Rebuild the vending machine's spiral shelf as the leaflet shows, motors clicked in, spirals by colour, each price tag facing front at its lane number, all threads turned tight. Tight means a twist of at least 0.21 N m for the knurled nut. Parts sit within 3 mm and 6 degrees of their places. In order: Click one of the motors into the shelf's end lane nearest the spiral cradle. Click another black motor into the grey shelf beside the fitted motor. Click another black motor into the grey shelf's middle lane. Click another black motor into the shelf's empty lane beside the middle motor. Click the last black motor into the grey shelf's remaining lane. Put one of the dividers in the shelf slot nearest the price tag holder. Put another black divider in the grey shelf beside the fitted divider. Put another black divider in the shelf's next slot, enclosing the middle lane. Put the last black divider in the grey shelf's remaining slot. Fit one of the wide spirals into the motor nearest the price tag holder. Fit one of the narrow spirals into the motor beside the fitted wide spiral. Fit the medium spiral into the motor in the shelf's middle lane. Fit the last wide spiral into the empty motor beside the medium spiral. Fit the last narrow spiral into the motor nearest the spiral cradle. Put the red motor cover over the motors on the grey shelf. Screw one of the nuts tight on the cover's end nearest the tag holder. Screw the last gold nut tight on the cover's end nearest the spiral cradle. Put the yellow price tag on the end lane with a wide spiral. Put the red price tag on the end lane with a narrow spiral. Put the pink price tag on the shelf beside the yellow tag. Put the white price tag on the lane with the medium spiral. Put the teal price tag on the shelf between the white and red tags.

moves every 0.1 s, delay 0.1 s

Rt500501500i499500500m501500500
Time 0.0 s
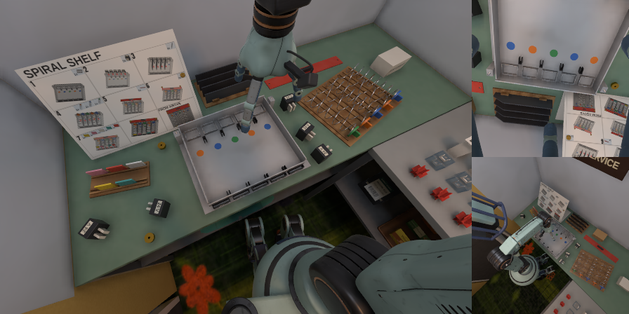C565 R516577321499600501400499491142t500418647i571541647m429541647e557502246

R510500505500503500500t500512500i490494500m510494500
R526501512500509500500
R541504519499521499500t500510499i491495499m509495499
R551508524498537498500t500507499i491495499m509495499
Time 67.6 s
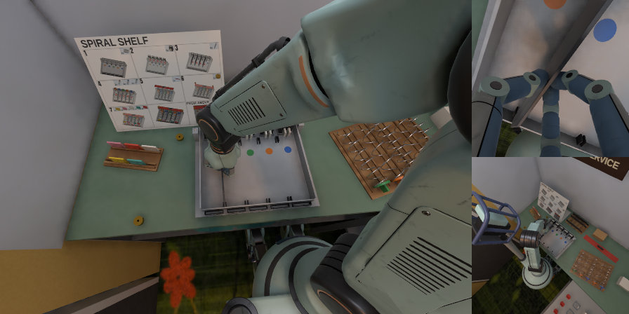C565 R492635304494600501599506510000t500490646i505504646m494504645e541508265

R500503500
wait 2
Rt500509496i490494494m510494494
Rt500500499i499500500m501500500
Rt500498500i502501500m498501500
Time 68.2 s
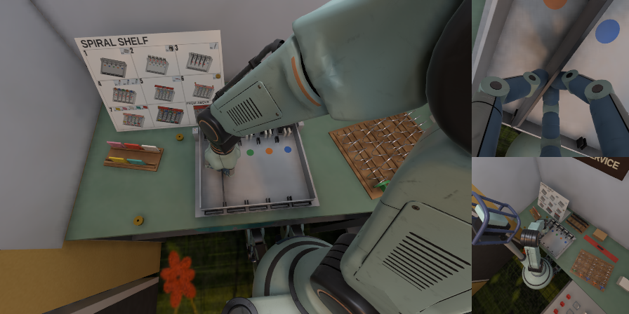C565 R492636304494600500599506510001t500489646i505504646m494504646e540509267

Rt500496500i503502500m497502500
Rt500494500i507503500m494503500
Rt500494500i507503500
Rt500498500m495502500
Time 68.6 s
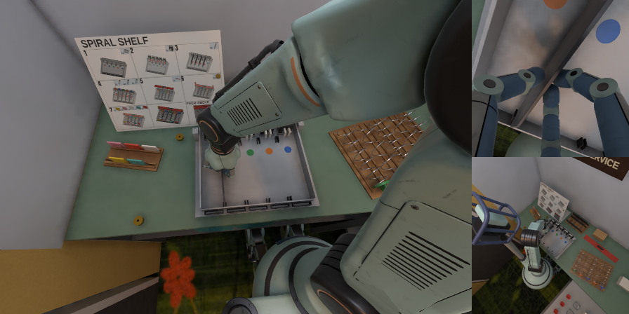C565 R492636304494600500599506510012t500484646i510507646m489507646e539509267

Ri503501500
hold
Rm499500501
hold
Ri501500500
hold
R500495500
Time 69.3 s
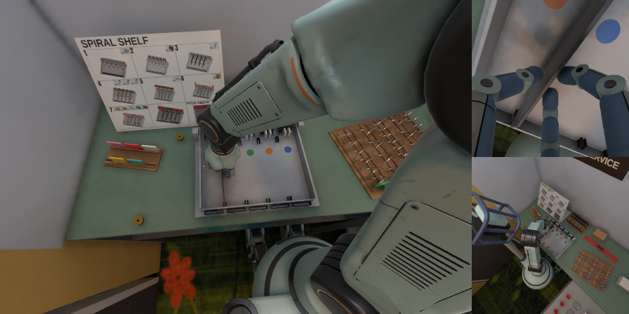C565 R492636304494600500599506510018t500483646i514508646m485508647e539509267

R500485500
R502474504500499500500
R504465510500498500500
R509466523500492500500t500497501i503501501m497502500
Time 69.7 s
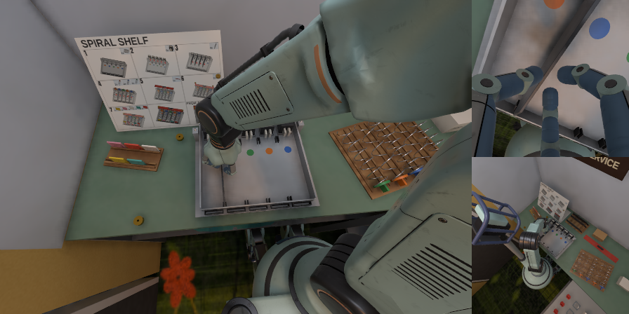C565 R493626306493600500599506512018t500483646i515509646m485508647e545506262

R516476541500482500500
R520486554500475500500t500498500i502501500
R522494558500471499500i501501500
R523499559500469499500
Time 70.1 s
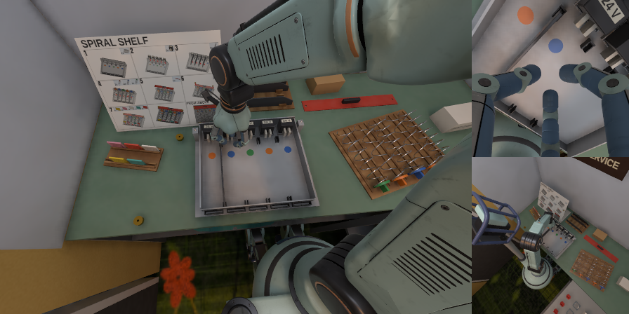C565 R499618324493600498592507539024t500480647i517509647m483510647e545507264

R523501559500469499500
R523501560500468500500
R523501559501468500500
R523501559501468500500
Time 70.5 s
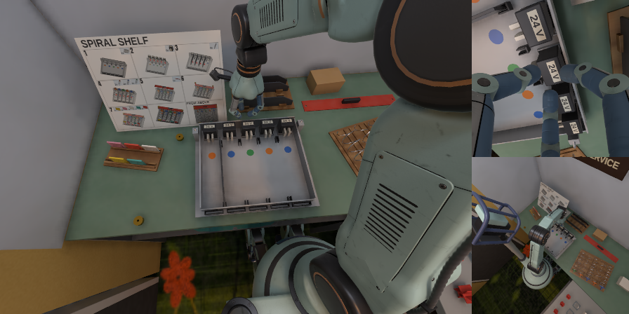C565 R511618352496600495559507580024t500480646i517510647m482510647e542516284

R523502558501469499500
R523502559501469499500
R523502560501468500500
R522506557501471500500
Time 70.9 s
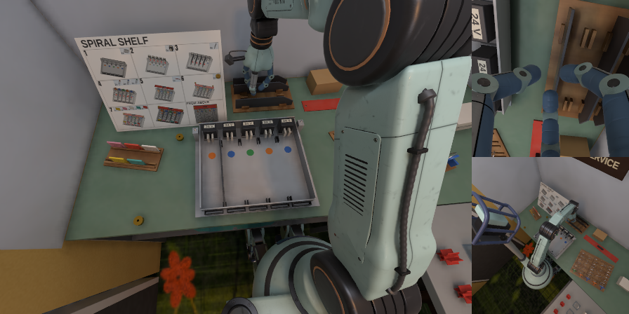C565 R520618375498600494522506597024t500480646i517510647m482510647e541526297

R521512554501477500500
R515518541501484500500
R508523522
R503519509502498500500
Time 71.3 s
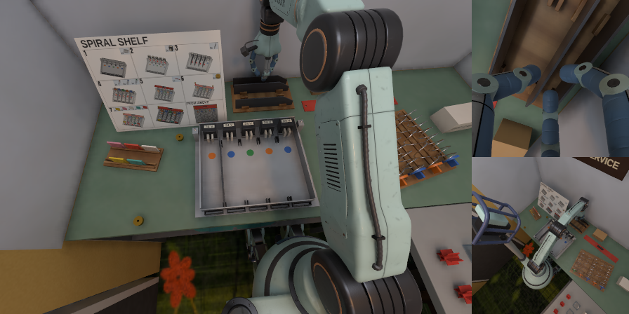C565 R528626395500600494492506599024t500480646i517510647m482510647e542548314

hold
R500502500
hold
hold
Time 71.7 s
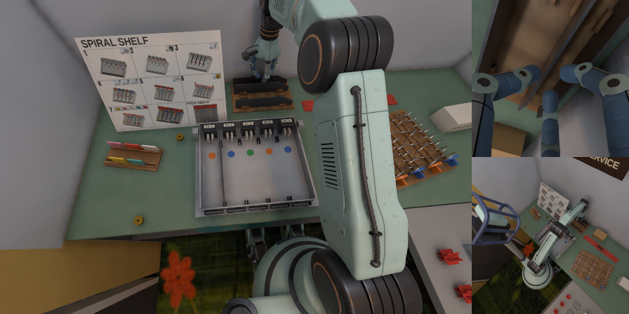C565 R528628396500600495492505600024t500480646i517510647m482510647e543549315

R499508500501500500500
R499517499
R499520499501500499500
R500517500
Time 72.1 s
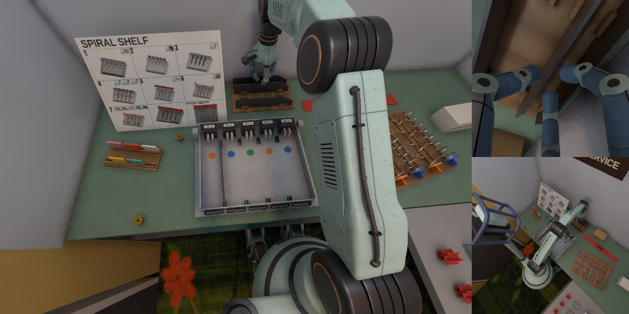C565 R528632396500600496492504600024t500480646i517510647m482510647e542549315

R500510500
R500504500
hold
Rt500505500i496498500m505497500
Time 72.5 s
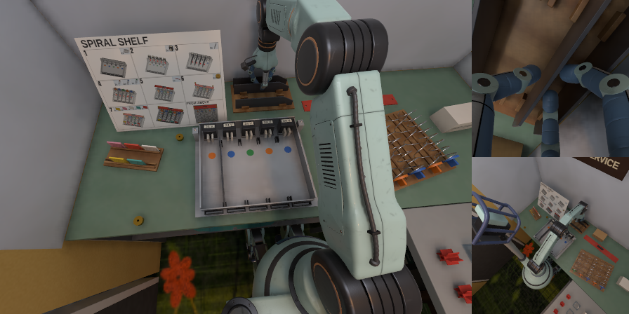C565 R528636396501600497492504600024t500480646i517510647m482510647e542550316

R500499500
Rt500505500i495497500m505497500
Rt500505500i495497500m505497500
Rt500505500i495497500m505497500
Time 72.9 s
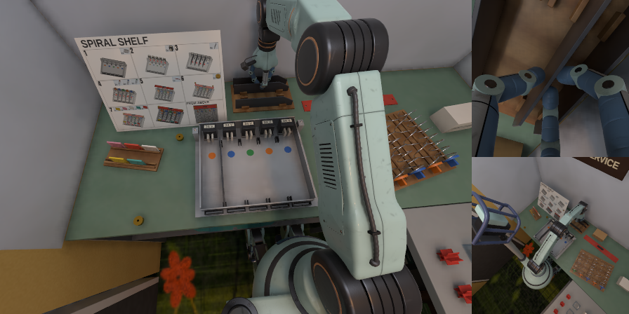C565 R528636396501600497492503600014t500486646i513508647m487508647e542550316

Rt500505500i495497499m505497499
Rt500499500i495497499m506497499
Rt500499499i500500499m506496499
hold
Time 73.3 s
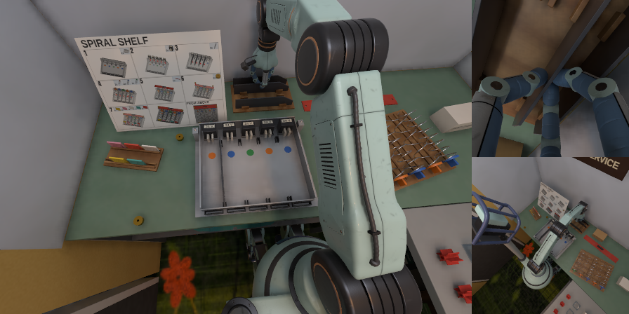C565 R528636396501600497492503600006t500487647i508505647m492505647e542550316

Rt500508497i493495496m507495495
Rt500515493i484491490m514491489
Rt500520490i479488485m519488484
Rt500518490
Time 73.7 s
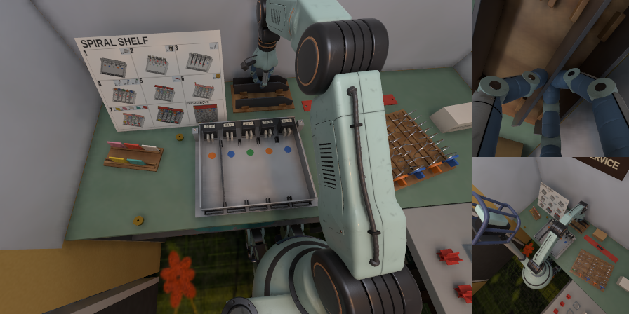C565 R528636396501600497492503600001t500489646i507504645m495504646e542550316

hold
Ri481488487
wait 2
R500489500
R500475500
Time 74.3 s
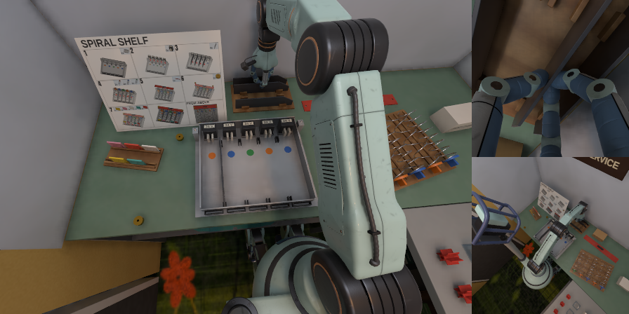C565 R528636396501600496492504600000t500490646i506504645m495504646e542550316

R500460497
R499452490500503500500
R498460470500512500500
R496473449500521500500
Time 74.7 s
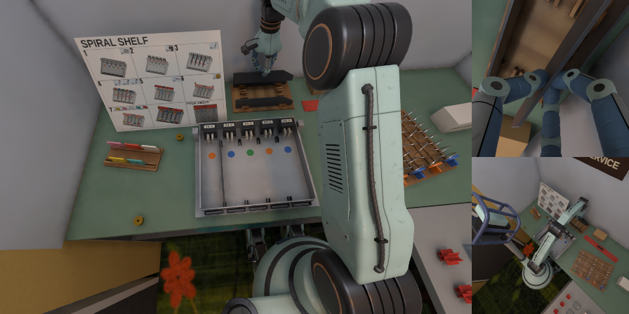C565 R528618392500600497496503600000t500490646i506504645m495504646e543543311

R495485437499529500500
R496493433499533500500
R495498433499535500500
R493500434499535500500
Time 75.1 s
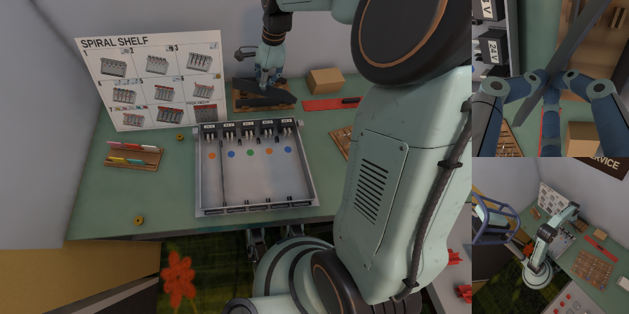C565 R525613362499600498545503590000t500490646i506504645m495504646e545517286

R491500434499535500500
R489500433499536500500
R486500435499535500500
R482500435499535500500
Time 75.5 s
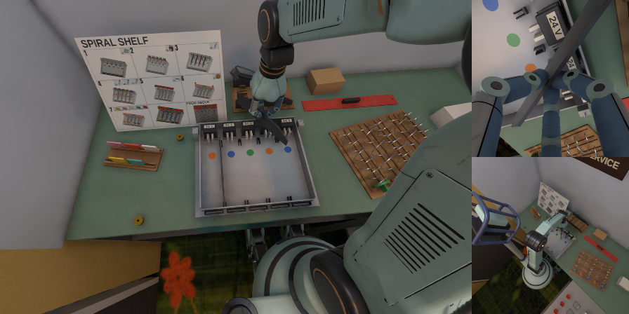C565 R521613337497600499580503560000t500490646i506504645m495504646e548509270

R477500437499534501500
R474504441499532501500
R478519455499523501500
R484532470499513501500
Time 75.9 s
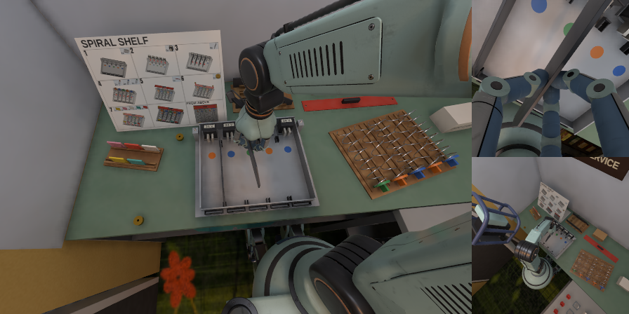C565 R512615311496600500599504517000t500490646i506504645m495504646e554503253

R491534485
R497527495499501500500
R500515499
hold
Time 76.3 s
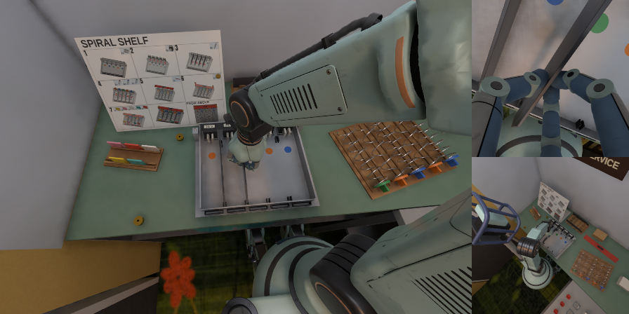C565 R509628305496600499600504509000t500490646i506504645m495504646e550504257

hold
hold
R500505503503500502500
R500509504505499503500
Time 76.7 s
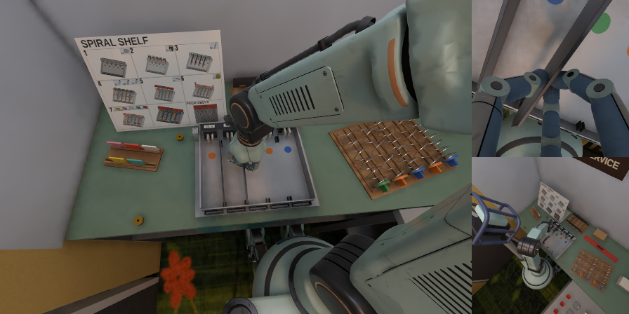C565 R509628305495600500599505509000t500490646i506504645m495504646e550504258

R500507501
R500504497501500500500
R500505498499500500500
R500508500497500500500
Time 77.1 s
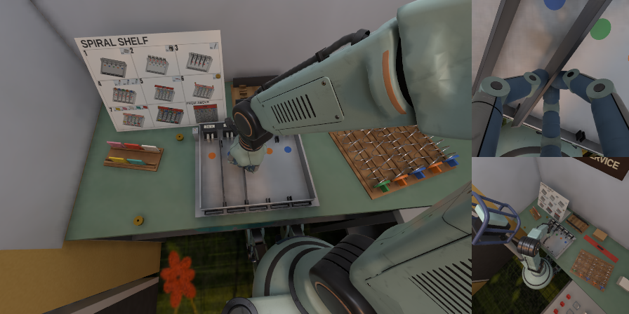C565 R509631306493600504599506510000t500490646i506504645m495504646e550505258

R500512502497500500500
R500513501498500500500
R500508500
hold
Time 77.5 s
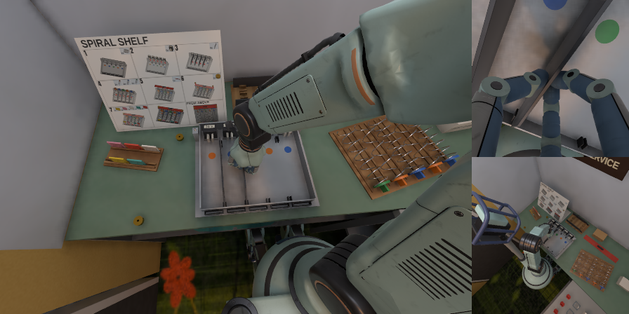C565 R509636306493600500599507510000t500490646i506504645m495504646e547506263

hold
R500500500
Rt500513493i486491490m514491489
Rt500504498i495497497m505497497
Rt500499500i501500500m499500500
Rt500497500i503501500m498501500
Rt500495500i504502500m496502500
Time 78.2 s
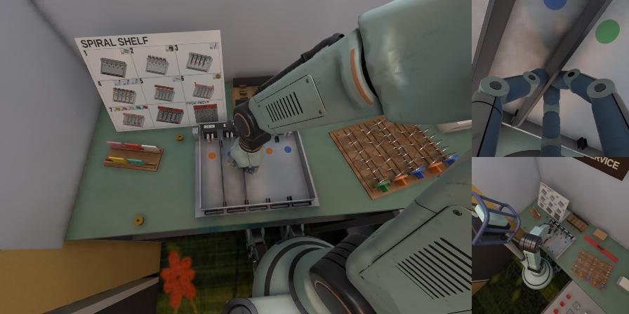C565 R509636306493600500599507510003t500488647i507505646m494505646e547506263

Rt500494500i506503501m493503500
Rt500496500m493503500
Rt500499500i504502501
hold
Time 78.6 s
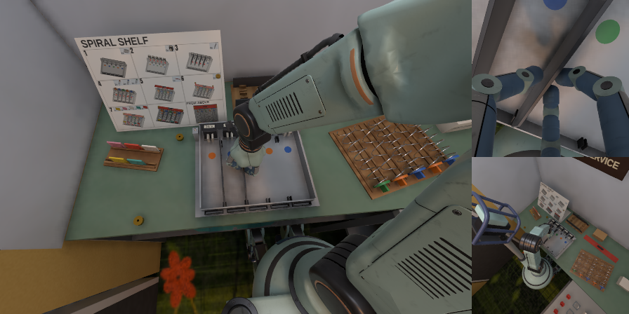C565 R509636306493600500599507510016t500482647i513508646m487508646e547506263

hold
R500489500i501500500
R500478502
R501468508500498499500
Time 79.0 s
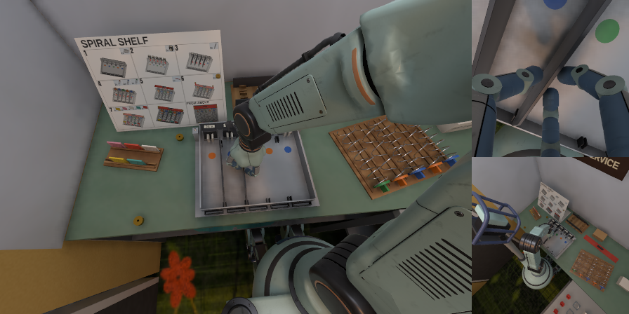C565 R509634306493600500599507510018t500483647i514509647m486509646e548506261

R503464517500495499500t500497500i503501500m497501500
R506471536500487499500
R509482553500478498500t500498500
R511492562500473497500
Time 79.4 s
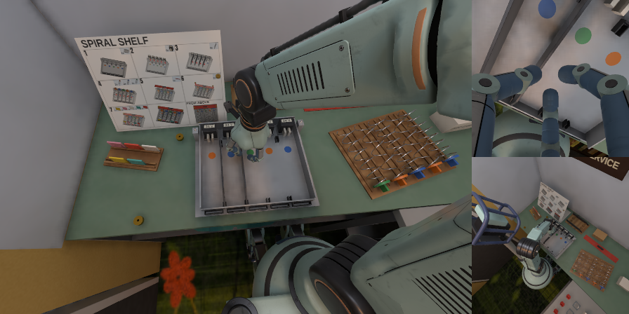C565 R510621314494600500598506519022t500481647i516509647m484509646e551504258

R512497563501470497500
R512500562502469498500
R512501563502468498500
R512502564503468498500
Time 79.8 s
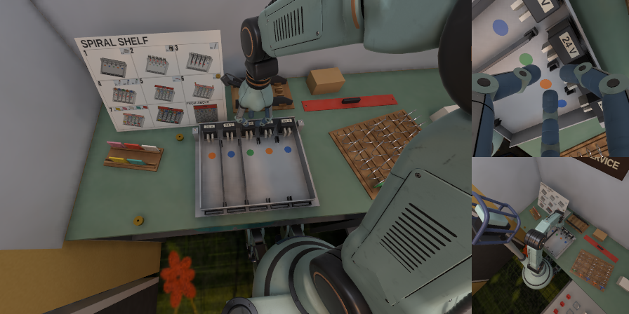C565 R515618341498600499581502559024t500480647i517510647m483510646e545510273

R512501565503468498500
R512501563503469498500
R511502562504469499500
R511502563504468500500
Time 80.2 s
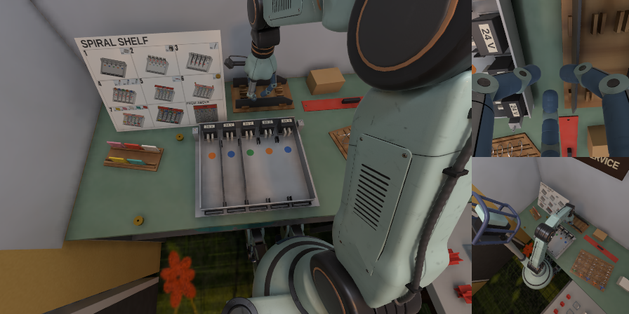C565 R520618368501600501545499589024t500480647i517510647m483510646e542521291

R512503563504470499500
R511508560504474499500
R509515553503480500500
R506521536502488500500
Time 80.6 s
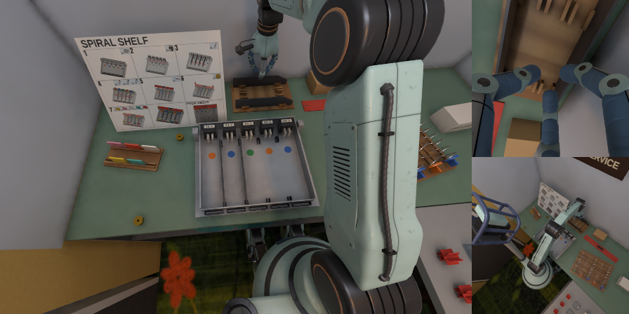C565 R525619395500600506502494600024t500480647i517510647m483510646e542539308

R503523518
R500514506
R500505501
hold
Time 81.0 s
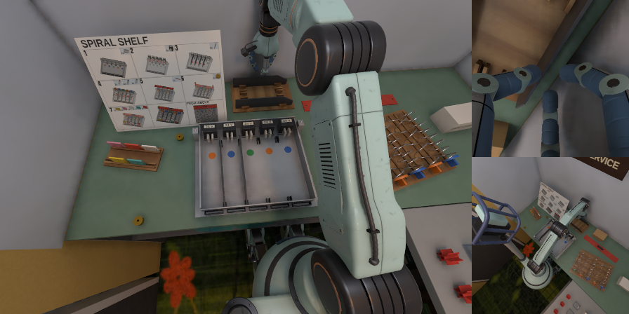C565 R527627405499600507492493599024t500480647i517510647m483510646e542551316

hold
R499510500501500500500
R499519500502500500500
R500521500
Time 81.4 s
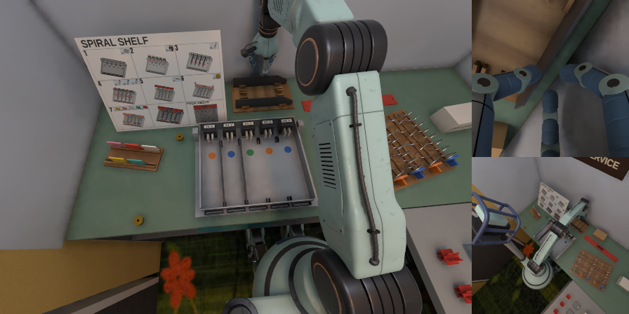C565 R527629405499600508492492599024t500480647i517510647m483510646e542551316

R500517500
R500510500
R500504500
hold
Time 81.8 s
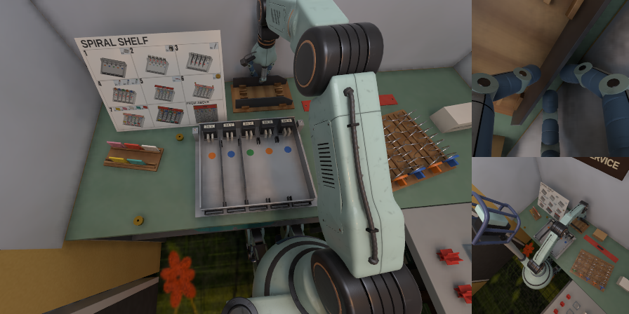C565 R527636405499600509492491599024t500480647i517510647m483510646e542552317

Rt500505500i495497500m504498500
hold
Rt500505500i495497500
Rt500505500i495497500m504498500
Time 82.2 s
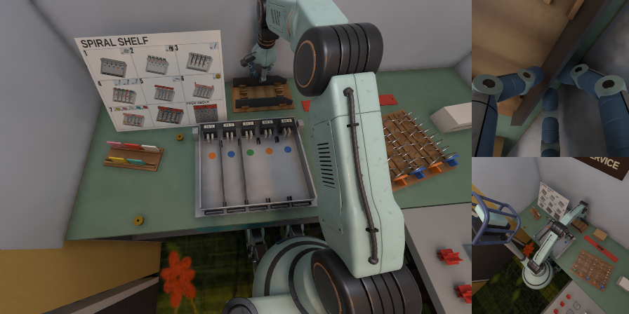C565 R527636405499600509492491599016t500484647i513508647m486508646e542552317

Rt500505500i495497500m504498500
Rt500505500i495497500m504498500
Rt500500499i499499499m504498500
Rt500499499m504497500
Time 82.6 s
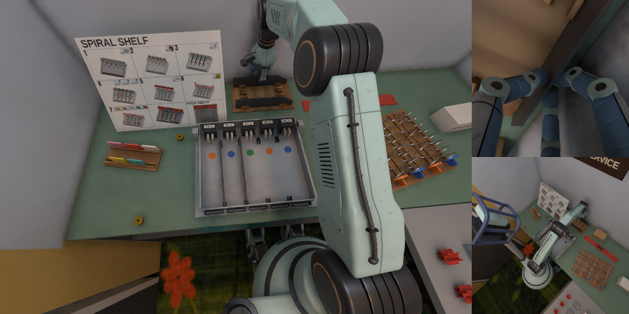C565 R527636405499600509492491599007t500489647i509506648m489507647e542552317

Rm504497500
Rm505497500
Ri499499500m501499499
Rt500507497i491495495m508495494
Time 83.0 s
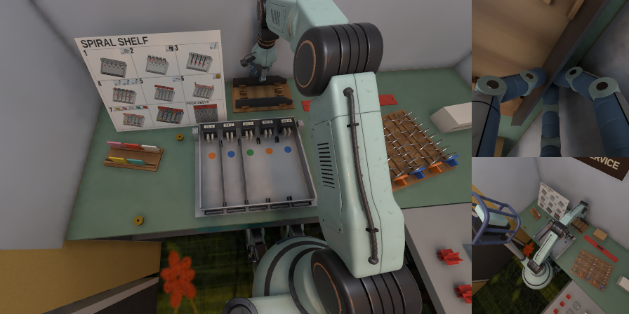C565 R527636405499600509492491599006t500486647i509505646m493505647e542552317

Rt500513493i484491489m515490488
Rt500517491i480488486m520488485
Rm519489486
Ri482490487
Rm518489486
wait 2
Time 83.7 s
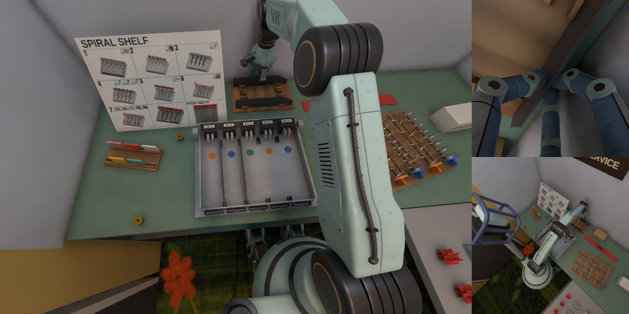C565 R527636405499600509492491599000t500489646i506504645m495504645e542552317

R500489500
R500477500
R500462499
R500452496500502500500
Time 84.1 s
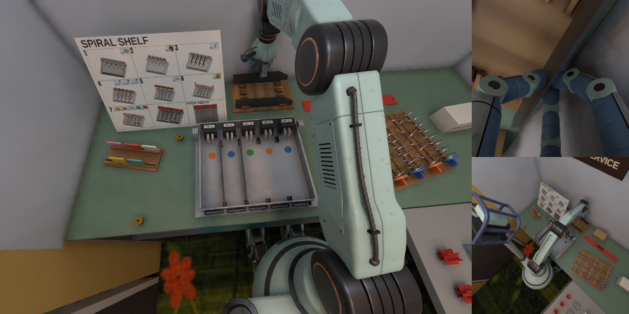C565 R527627405499600509492491599000t500489646i506504645m495504645e542549315

R499454479499512500500
R498461460499523500500
R497472446498531501500
R497484439497536501500
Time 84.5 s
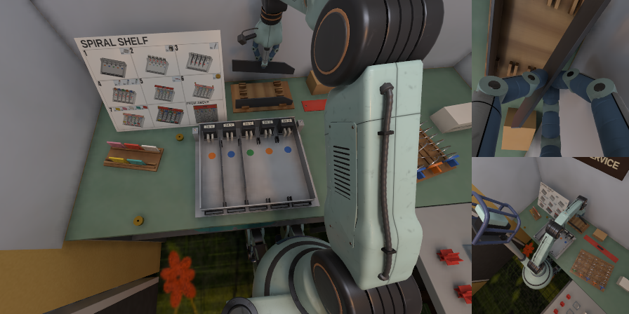C565 R527611393501600509515491598000t500489646i506504645m495504645e543537307

R498493437496538501500
R498497436497539501500
R498499435497539501500
R497500436497538502500
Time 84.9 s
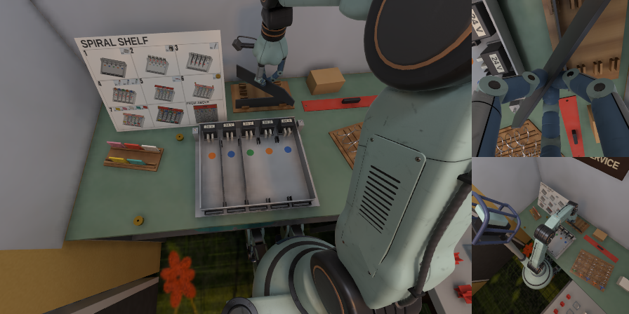C565 R526608366502600505566495575000t500489646i506504645m495504645e545518287

R497501435497539502500
R498501436498538502500
R498500440498533502500
R498500447498526502500
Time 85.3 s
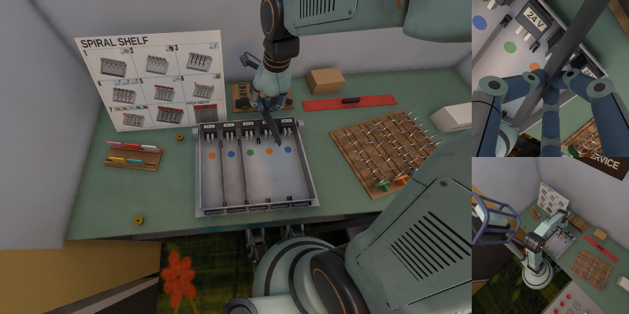C565 R525608336500600502597500524000t500489646i506504645m495504645e550506262

R498501460498516501500
R499501473
R499500487499502500500
hold
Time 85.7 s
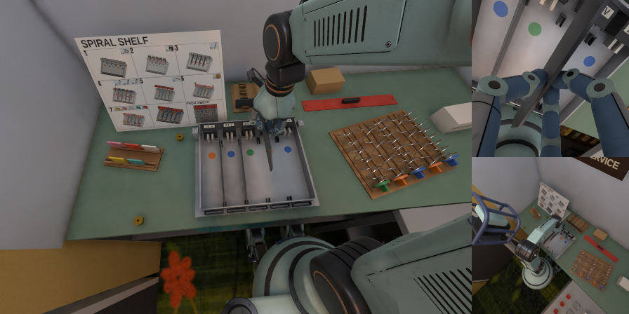C565 R524609323499600501600501509000t500489646i506504645m495504645e553503253

hold
hold
B495500500
B483500500
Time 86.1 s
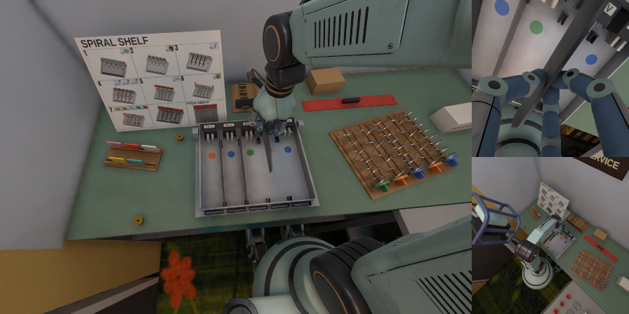C565 R524609323499600500600501509000t500489646i506504645m495504645e554503252

B469500500
B462500500
B467500500
B482500500
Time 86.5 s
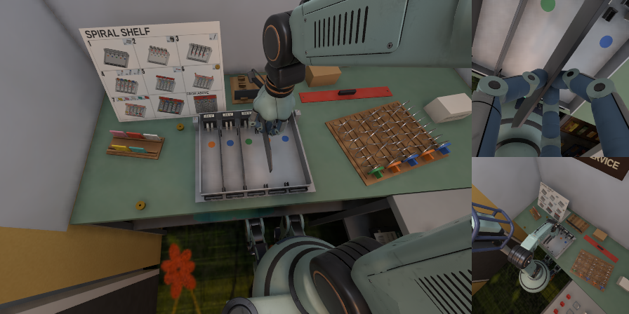C565 R524608323499600501600501509000t500489646i506504645m495504645e553503254

hold
hold
hold
hold
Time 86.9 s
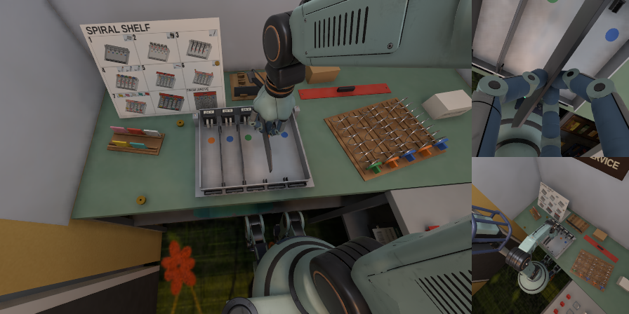C565 R524609323499600500600501509000t500489646i506504645m495504645e554503252

hold
hold
R500513500
R500527499
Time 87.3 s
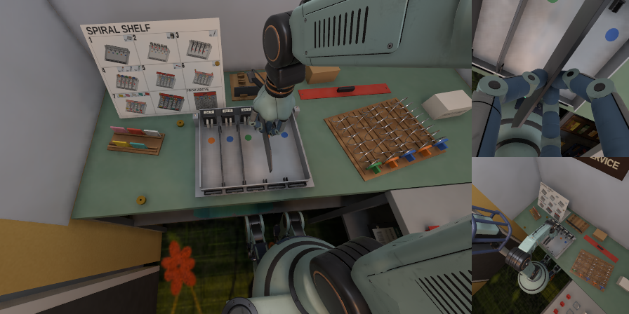C565 R524609323499600500600501509000t500489646i506504645m495504645e553503253

R500536499
R500537499
R500530500500500500500
R500522500
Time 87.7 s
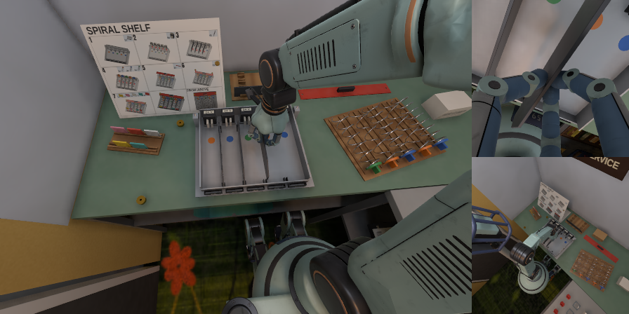C565 R524626323499600500600501509000t500489646i506504645m495504645e550506262

R501511499
hold
hold
hold
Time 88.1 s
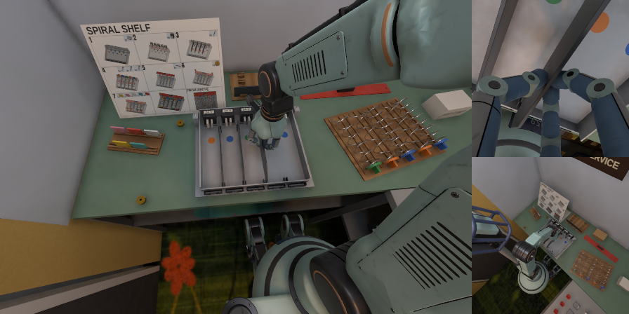C565 R524628322499600500600501509000t500489646i506504645m495504645e549506264

R500504503503500500500
R500508504505500500500
R500507500504500500500
R500505497
